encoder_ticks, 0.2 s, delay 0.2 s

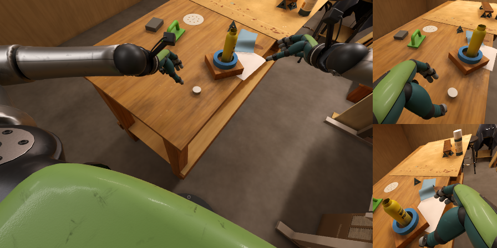R joints 96 33 -111 86 49 -19 118, 699 -24 195, 15 77 -61, 98 -19 0, 89, tips 15 -5 124, 21 99 125, 4 99 125, -12 100 122, -28 99 105. L joints 58 75 -70 133 33 -61 115, 493 248 147, 31 -47 -83, -84 -55 0, 56, tips 15 -11 125, 23 -82 126, 6 -82 125, -10 -40 66, -21 -39 60. Camera 109 30 566, 44 22 -87, 45 -89 0
3139,2422,789,3030,2608,1830,3394,89,15,-5,124,21,99,125,4,99,125,-12,100,122,-28,99,105,2704,2906,1252,3567,2424,1351,3354,56,15,-11,125,23,-82,126,6,-82,125,-10,-40,66,-21,-39,60

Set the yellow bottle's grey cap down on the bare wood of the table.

done
